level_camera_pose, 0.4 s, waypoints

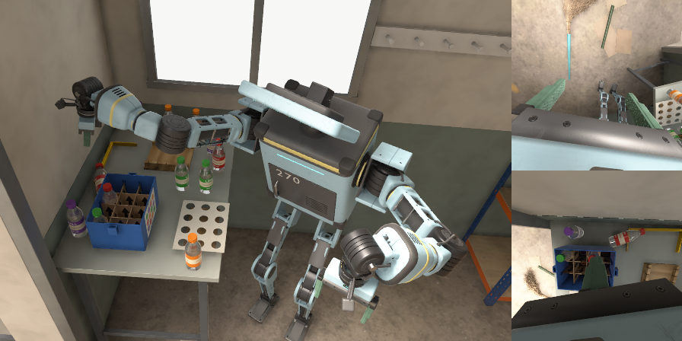R -520 908 1122, -20 98 -5, -23 0 97, 0. L 266 879 523, 0 100 0, -85 0 52, 110. Base. Camera 1255, 5 66 75, 100 -7 0
R370727531480598495477500597000 L567720381500600500415500552110 B500500500

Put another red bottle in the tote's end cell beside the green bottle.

R367741544465593490442486580016
